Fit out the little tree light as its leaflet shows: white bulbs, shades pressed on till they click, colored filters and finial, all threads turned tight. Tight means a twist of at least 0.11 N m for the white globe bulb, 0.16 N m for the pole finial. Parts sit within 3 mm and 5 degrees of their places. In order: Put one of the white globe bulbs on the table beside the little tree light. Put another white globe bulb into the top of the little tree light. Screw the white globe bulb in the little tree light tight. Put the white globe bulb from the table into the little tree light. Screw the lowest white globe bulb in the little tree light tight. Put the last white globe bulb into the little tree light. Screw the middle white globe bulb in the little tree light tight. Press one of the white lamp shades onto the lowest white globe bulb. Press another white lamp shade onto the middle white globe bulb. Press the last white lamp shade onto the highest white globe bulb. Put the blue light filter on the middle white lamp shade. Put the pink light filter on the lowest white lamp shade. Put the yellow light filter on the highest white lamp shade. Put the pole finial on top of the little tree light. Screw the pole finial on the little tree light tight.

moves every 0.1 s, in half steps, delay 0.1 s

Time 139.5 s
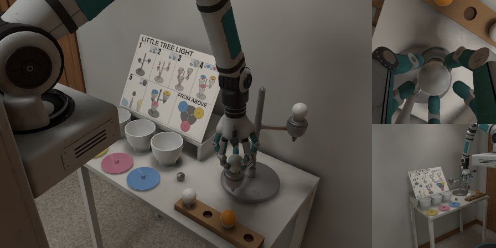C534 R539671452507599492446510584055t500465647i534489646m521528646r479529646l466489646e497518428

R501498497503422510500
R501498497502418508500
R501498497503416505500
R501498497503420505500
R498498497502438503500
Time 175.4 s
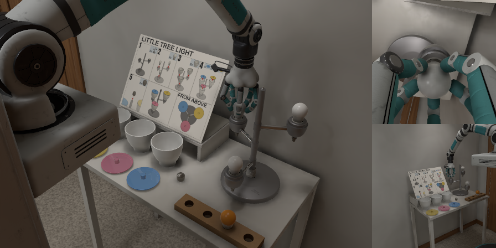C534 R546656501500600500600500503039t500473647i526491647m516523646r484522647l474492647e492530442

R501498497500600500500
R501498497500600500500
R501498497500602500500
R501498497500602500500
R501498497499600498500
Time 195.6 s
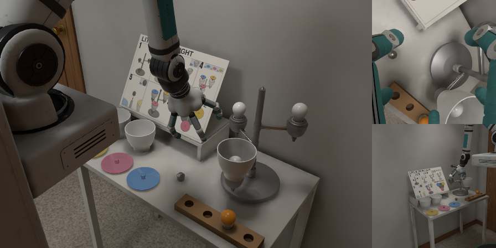C534 R507653477530586540580500440124t500430647i567479646m541557647r459557647l433479646e474500432

R417530559512482500500
R417532559507482503500
R418532558505482504500
R419532560503482505500
R418530558503484505500
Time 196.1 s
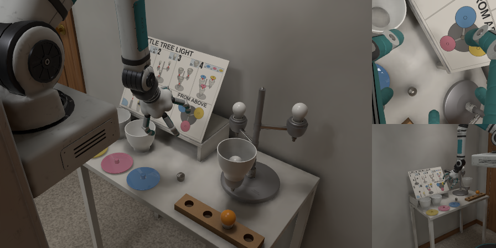C534 R484661494523582553589505455124t500430647i567479646m541557647r459557647l433479646e464509447

R420528557503484505500
R429526552503486505500
R440520543503488505500
R457512530502492503500
R474506515501496502500
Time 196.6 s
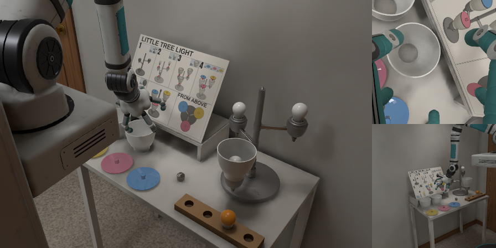C534 R463669510512581557594509467124t500430647i567479646m541557647r459557647l433479646e452518456

R488502507501498502500
hold
R501498497
hold
hold
hold
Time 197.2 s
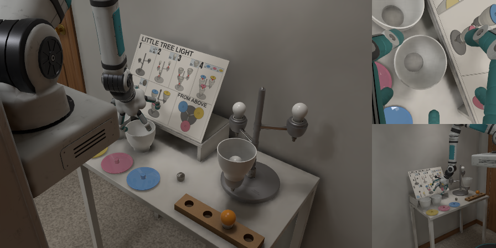C534 R459671513510581558595510469124t500430647i567479646m541557647r459557647l433479646e449520458

R502500499496500500500
R501506502489500502500
R501514509479498503500
R500520512470498504500
R499526514462500506500
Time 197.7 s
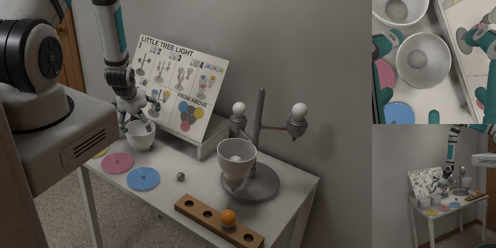C534 R459673514509586550595509469124t500430647i567479646m541557647r459557647l433479646e449520458

R498530515457500507500
R499530517457500507500
R500532516457500507500
R500534512464500505500
R500536507474500504500
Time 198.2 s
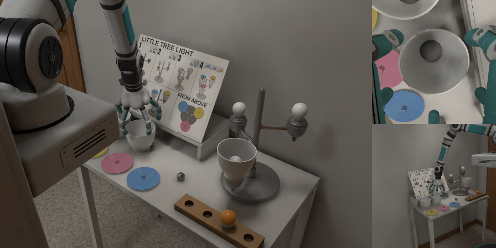C534 R459683519502599511594502467124t500430647i567479646m541557647r459557647l433479646e449530462

R500534504486500504500
R500530500494500501500
R501522497
R501512497500500500500
R501504497
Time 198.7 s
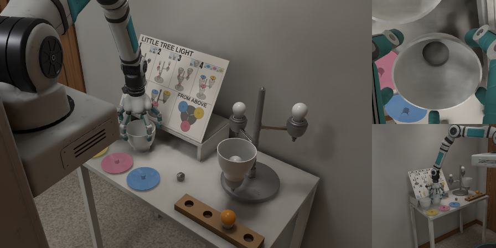C534 R458691519500600500594500467124t500430647i567479646m541557647r459557647l433479646e450542466

hold
hold
R501498502t500501500i498500500m499499500r501499500l502500500
R500500504t500505500i495501500m497496500r503496500l505501500
R499500503
R501500502i495502500m497496500r503496500l505502500
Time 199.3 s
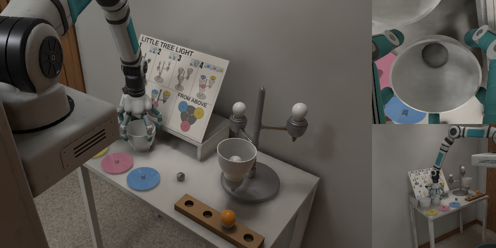C534 R459692520500600500594500467124t500430647i566479646m541557647r459556647l434479646e450543466

Rt500502500i495502500m497496500r503496500l505502500
R502500499i495502500m497496500r503496500l505502500
R501500497t500502500i495502500m497496500r503496500l505502500
Rt500503500i499500500m497496500r500500499l501500500
R501494497t500504500m501500500r500501500
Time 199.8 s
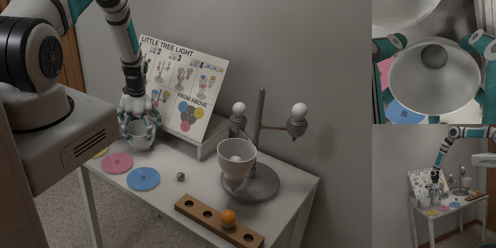C534 R459693521500600500594500467111t500435647i560481646m537551647r463551647l440481646e450544466

R501484497m500501500
R505464497t500500499i497501500m499498500r502497500l503501500
R514446496500502500500t500503500i491503500m494491500r506492500l509503500
R525430492500506500500t500508500i485505499m490486499r509487499l515505499
R536418490500508500500t500510500i484505499m490486499r509487499l516506499
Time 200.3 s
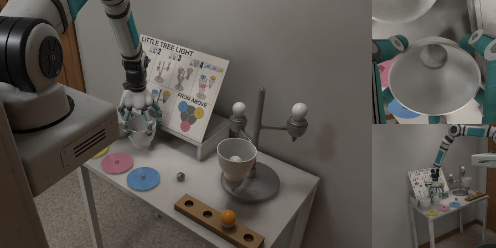C534 R460686520500600500594500466109t500437646i559481646m537550647r464550646l441481646e450538465

R547412488500510500500
R553412487500510500500
R559414486500512500500l516505499
R562416484498512501500
R567418483498514501500
